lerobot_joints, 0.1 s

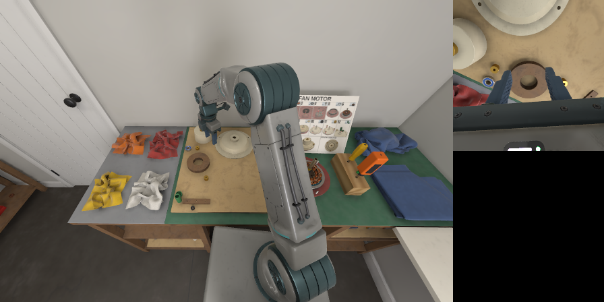R joints -27 36 6 90 -5 55 82, 537 288 153, -1 -1 -100, -73 -68 1, 51. Torso joints 529. Base. Camera 0 158 716, 64 7 -77, 10 -99 0
{"j1.pos": -26.8, "j2.pos": 35.7, "j3.pos": 6.3, "j4.pos": 89.6, "j5.pos": -4.5, "j6.pos": 55.4, "j7.pos": 81.6, "grip.pos": 46, "t1.pos": 529.4, "forward.pos": 0.0, "left.pos": 0.0, "turn_left.pos": 0.0}

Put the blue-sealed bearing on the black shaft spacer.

{"j1.pos": -30.5, "j2.pos": 41.1, "j3.pos": 6.1, "j4.pos": 81.1, "j5.pos": -4.6, "j6.pos": 58.0, "j7.pos": 84.6, "grip.pos": 46, "t1.pos": 529.4, "forward.pos": 0.0, "left.pos": 0.0, "turn_left.pos": 0.0}
